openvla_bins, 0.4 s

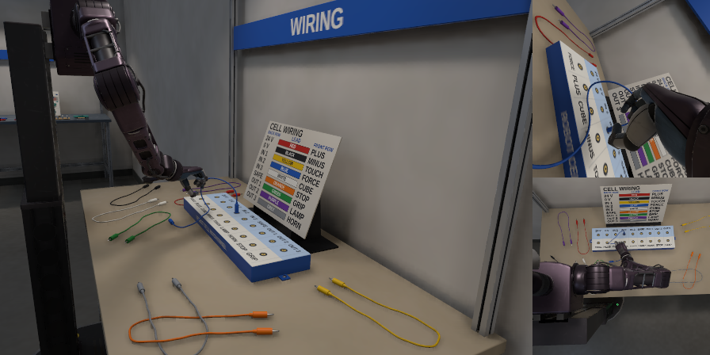R -209 46 1241, 50 79 36, 37 -57 74, 12, tips 14 22 91, 14 56 92, 6 37 62, -8 34 56, -18 33 50. Base. Camera 481, 3 -97 -25

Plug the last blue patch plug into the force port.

99 131 123 165 164 198 37 128 128 128 128 128 128 128 128 128 128 128 128 128 128 128 128 128 128
